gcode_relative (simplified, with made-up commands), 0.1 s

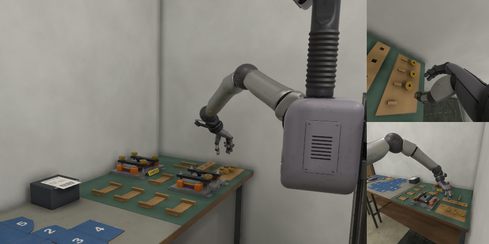R 380 -591 960, 0 0 -100, -68 -73 0, 40, tips 13 13 104, 20 66 105, 5 66 106, -8 34 55. Base. Camera 125 840 1307, 29 -94 -15, -95 -30 2

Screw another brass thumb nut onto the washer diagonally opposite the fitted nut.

G91 G1 X0.0 Y0.0 Z0.0 A0.0 B0.0 C0.0 S40.0
M100 (base) 1.5 -3.7 -0.3
